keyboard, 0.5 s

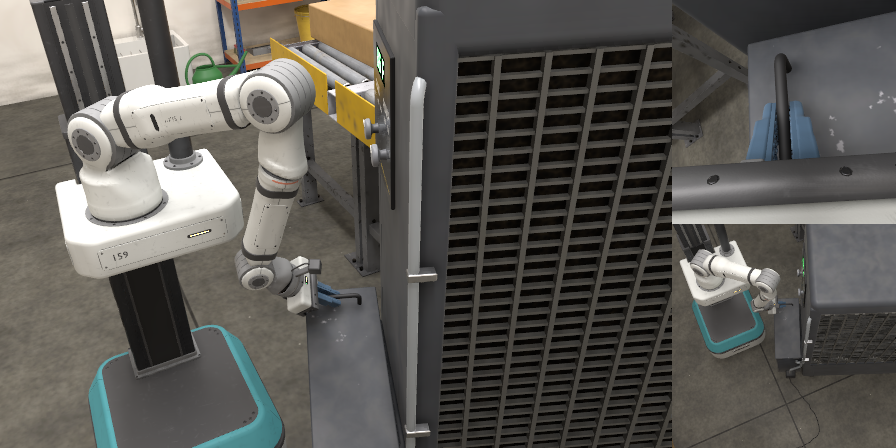R -50 854 1044, 65 67 35, 6 42 -91, 10. Camera 1487, -3 54 84, 100 5 0

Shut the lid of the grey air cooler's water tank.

> f64 w15 k6 x10
